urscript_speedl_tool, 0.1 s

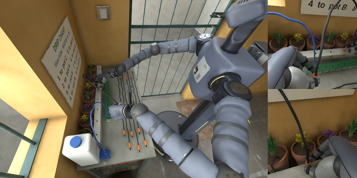R -225 672 594, -35 77 -53, -90 -12 43, 0, tips 18 37 123, 16 58 126, 7 45 63, -10 43 56, -22 42 51. L -57 565 370, -1 70 71, 96 -20 21, 1, tips 15 -35 124, 16 -58 126, 7 -45 62, -10 -43 56, -22 -42 51. Base. Camera 751, 4 75 66, 100 -6 0

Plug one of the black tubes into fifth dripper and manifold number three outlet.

speedl(in_tool([-0.028, 0.003, 0.026, 0.00, 0.00, 0.00]), a=5) # right
rq_move(254) # right
set_thumb([0.000, 0.000, 0.000]) # right
set_index([0.000, 0.000, 0.000]) # right
set_middle([0.000, 0.000, 0.000]) # right
set_ring([0.000, 0.000, 0.000]) # right
set_little([0.000, 0.000, 0.000]) # right
speedl(in_tool([0.000, 0.000, 0.000, 0.00, 0.00, 0.00]), a=5) # left
rq_move(255) # left
set_thumb([0.000, 0.000, 0.000]) # left
set_index([0.000, 0.000, 0.000]) # left
set_middle([0.000, 0.000, 0.000]) # left
set_ring([0.000, 0.000, 0.000]) # left
set_little([0.000, 0.000, 0.000]) # left
set_base([-0.001, 0.000, -0.01])
